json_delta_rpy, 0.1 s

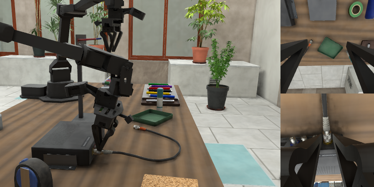R 418 -152 44, -27 -1 -96, 5 -100 0, 18. L 379 174 260, 0 2 -100, 1 100 2, 66. Camera 580 -753 313, -10 97 -22, 99 11 2

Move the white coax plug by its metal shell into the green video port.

{"right": {"position": {"x": 1.7, "y": 0.5, "z": -2.0}, "rotation": {"roll": 0.4, "pitch": -0.2, "yaw": 0.0}}}
